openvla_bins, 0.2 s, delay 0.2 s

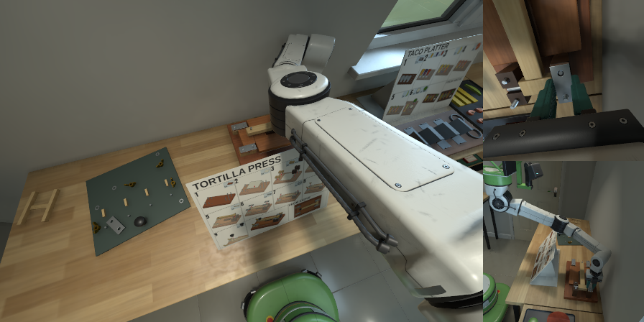R 233 -229 685, 0 46 89, -30 -85 44, 27. Base. Head -17 63. Camera 618, 0 -45 -89

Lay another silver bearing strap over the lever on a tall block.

128 128 129 128 128 128 100 128 128 128 128 128
